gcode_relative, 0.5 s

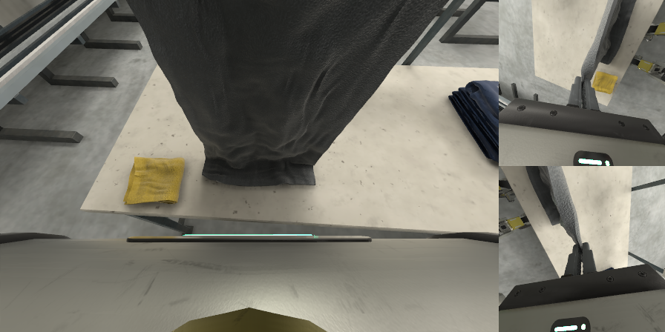R 332 -185 1270, 35 -2 -94, 94 -6 35, 5. L 349 92 1271, 35 -2 -94, -94 5 -35, 4. Base. Head 0 62. Camera 104 0 1275, 47 0 -88, 0 -100 0

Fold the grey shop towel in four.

T1 G91 G1 X27.6 Y-1.9 Z-28.2 A0.0 B-2.0 C0.0 S6.7
T2 G91 G1 X27.8 Y-1.4 Z-27.5 A0.1 B-2.1 C0.1 S0.0
